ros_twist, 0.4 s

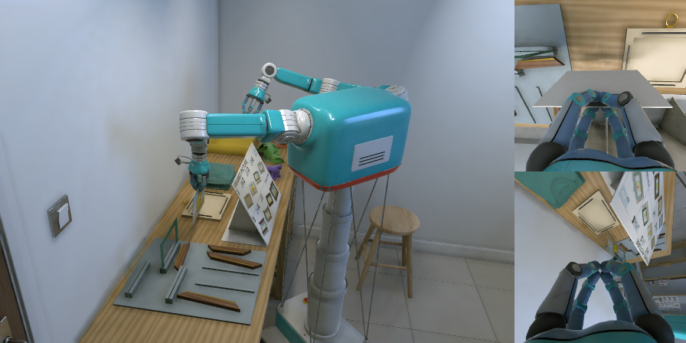R 491 144 398, -13 57 -81, -81 41 41, 5, tips 0 -9 124, 9 0 123, 0 9 123, -9 0 123. L 315 473 196, -3 4 -100, 100 4 -3, 0, tips 0 6 122, 6 0 123, 0 -7 122, -7 0 122. Base. Camera -1107 1143 1079, 74 -49 -46, -54 -84 4

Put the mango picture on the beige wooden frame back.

right_twist: {linear: {x: 0.001, y: 0.000, z: 0.000}, angular: {x: 0.00, y: 0.00, z: 0.00}}
right_gripper: {position: 0.004}
right_thumb: {thumb_x: 0.000, thumb_y: 0.000, thumb_z: 0.000}
right_index: {index_x: 0.000, index_y: 0.000, index_z: 0.000}
right_middle: {middle_x: 0.000, middle_y: 0.000, middle_z: 0.000}
right_ring: {ring_x: 0.000, ring_y: 0.000, ring_z: 0.000}
left_twist: {linear: {x: 0.146, y: -0.217, z: -0.029}, angular: {x: 0.02, y: 0.02, z: -0.01}}
left_gripper: {position: 0.000}
left_thumb: {thumb_x: 0.000, thumb_y: 0.000, thumb_z: 0.000}
left_index: {index_x: 0.000, index_y: 0.000, index_z: 0.000}
left_middle: {middle_x: 0.000, middle_y: 0.000, middle_z: 0.000}
left_ring: {ring_x: 0.000, ring_y: 0.000, ring_z: 0.000}
cmd_vel: {linear: {x: 0.000, y: 0.000}, angular: {z: 0.000}}
